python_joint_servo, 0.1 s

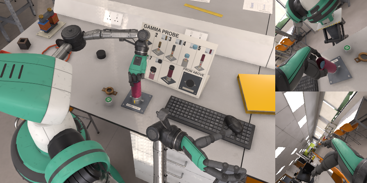R joints 30 43 1 139 134 102 -58, 390 -453 438, 83 -54 17, -56 -82 10, 96, tips 15 -12 123, 21 106 124, 4 106 125, -13 107 122, -28 104 102. L joints 102 36 -91 80 133 -99 -95, 444 111 170, 0 0 -100, 80 60 0, 28, tips 17 -18 124, 16 -77 126, 6 -45 63, -10 -43 56, -22 -42 51. Torso joints 293. Base. Camera 52 -539 1019, 33 53 -78, 83 -56 -4
right.servo_j([0.521, 0.746, 0.014, 2.433, 2.343, 1.775, -1.018])
right.gripper.move(0.096)
right.move_thumb(0.015, -0.012, 0.123)
right.move_index(0.021, 0.106, 0.124)
right.move_middle(0.004, 0.106, 0.125)
right.move_ring(-0.013, 0.107, 0.122)
right.move_little(-0.028, 0.104, 0.102)
left.servo_j([1.781, 0.627, -1.593, 1.398, 2.317, -1.724, -1.655])
left.gripper.move(0.028)
left.move_thumb(0.017, -0.018, 0.124)
left.move_index(0.016, -0.077, 0.126)
left.move_middle(0.006, -0.045, 0.063)
left.move_ring(-0.010, -0.043, 0.056)
left.move_little(-0.022, -0.042, 0.051)
torso.move(0.293)
base.move(0.000, 0.000, 0.000)

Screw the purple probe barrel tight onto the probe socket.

right.servo_j([0.520, 0.746, 0.014, 2.432, 2.343, 1.774, -1.017])
left.servo_j([1.779, 0.627, -1.591, 1.391, 2.323, -1.712, -1.628])
left.gripper.move(0.029)
left.move_thumb(0.016, -0.017, 0.124)
left.move_index(0.016, -0.078, 0.125)
left.move_ring(-0.011, -0.042, 0.056)
left.move_little(-0.021, -0.041, 0.052)
